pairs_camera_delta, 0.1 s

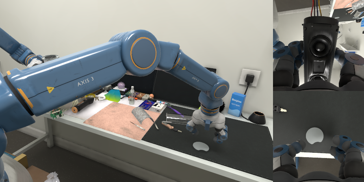R 260 160 741, 10 81 58, 93 13 -35, 55, tips 0 -39 110, 15 38 112, -15 38 111. L -325 -61 779, 80 46 -38, 54 -27 80, 51, tips 0 38 115, 21 -34 117, -9 -36 117. Camera 473, 5 -93 -36

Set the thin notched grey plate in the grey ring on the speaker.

R: position x=+0 y=+1 z=+1 rotation rx=+0.0 ry=-0.5 rz=-0.2 thumb thumb_x=+0 thumb_y=+1 thumb_z=+1 index index_x=+0 index_y=+0 index_z=+0 middle middle_x=+0 middle_y=+0 middle_z=-1 | L: position x=+0 y=+0 z=+0 rotation rx=+0.1 ry=-0.1 rz=+0.1 grip=-14 thumb thumb_x=+0 thumb_y=-28 thumb_z=-13 index index_x=-1 index_y=+22 index_z=-8 middle middle_x=-1 middle_y=+25 middle_z=-10
